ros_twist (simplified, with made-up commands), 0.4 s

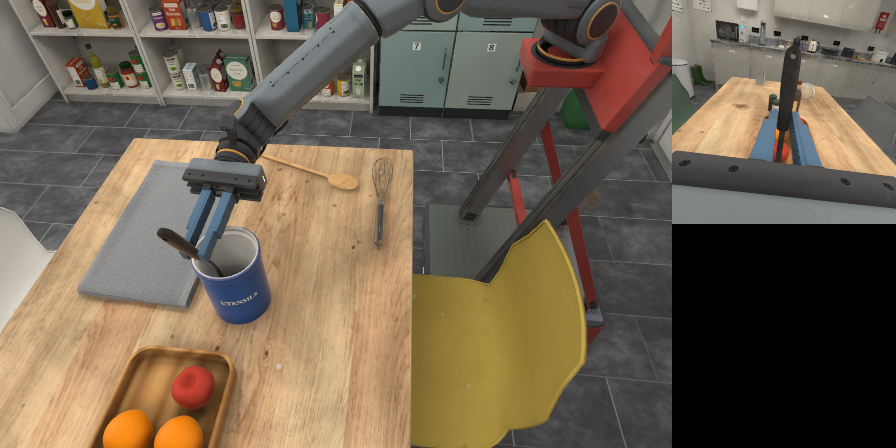R 742 685 249, 9 98 -17, 100 -9 -1, 19. Camera 452 1080 779, 11 -66 -74, -99 -12 -4

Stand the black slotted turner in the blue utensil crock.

twist: {linear: {x: 0.001, y: 0.003, z: -0.053}, angular: {x: 0.00, y: 0.00, z: 0.00}}
gripper: {position: 0.000}
